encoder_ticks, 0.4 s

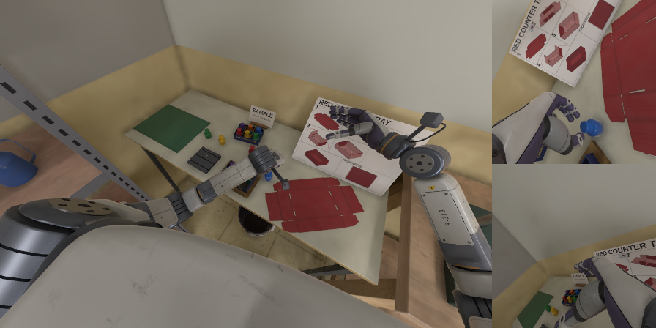R joints 31 40 -27 111 -105 38 -123, 572 -81 346, 3 96 -29, 100 -1 8, 96, tips 15 -12 123, 21 106 124, 4 106 125, -13 107 122, -28 104 102. L joints 22 15 -41 107 4 -79 11, 527 66 81, 13 23 -96, -87 49 0, 27, tips 15 -26 124, 24 -68 125, 6 -68 126, -10 -40 66, -21 -39 59. Torso joints 772. Base. Camera 118 26 673, 54 20 -81, 35 -94 0
2398,2508,1741,3311,851,2476,644,96,15,-12,123,21,106,124,4,106,125,-13,107,122,-28,104,102,2295,2224,1577,3265,2093,1144,2174,27,15,-26,124,24,-68,125,6,-68,126,-10,-40,66,-21,-39,59,772,0,0,2048

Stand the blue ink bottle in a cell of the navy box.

2398,2508,1742,3311,851,2476,645,96,15,-12,123,21,106,124,4,106,125,-13,107,122,-28,104,102,2283,2230,1563,3237,2082,1187,2187,29,15,-24,124,24,-68,125,6,-68,125,-10,-40,66,-21,-39,59,771,0,0,2048
